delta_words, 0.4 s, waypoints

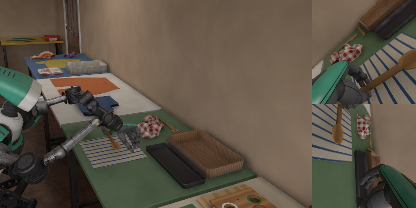R -79 643 1237, 47 87 -16, 32 0 95, 28, tips 15 25 124, 24 69 125, 6 69 125, -10 40 66, -22 39 60. L -232 699 1508, 0 100 1, -91 0 -42, 12, tips 15 -32 125, 24 -59 126, 6 -59 125, -10 -43 56, -22 -42 51. Base. Camera 768, 1 33 94, 100 -3 0

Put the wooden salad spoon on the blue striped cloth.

R right 0t500500500m500500500r500500501l500500500 L left 11 down 42 near 29 ccw 1 close 12t502485495i498507497m499507497r500499500l500500500
